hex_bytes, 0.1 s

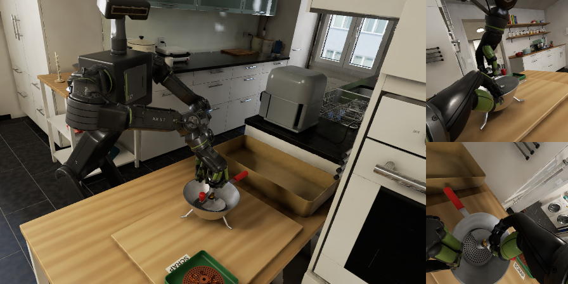R 59 554 793, -2 100 1, 94 2 -35, 23, tips 13 28 124, 24 65 126, 6 65 125, -10 41 58, -21 41 52. L 10 602 876, -18 70 -69, -42 58 70, 0, tips 16 -40 124, 24 -54 125, 8 -51 125, -10 -43 56, -22 -42 50. Base. Camera 1527, 5 45 89, 99 -10 0

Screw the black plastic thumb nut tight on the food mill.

80B8097FF7E17FDA6EEBC800800800800800800800800800800800800800800800800800800800800800FFC800800800800800800800800800800800800800800800800800800
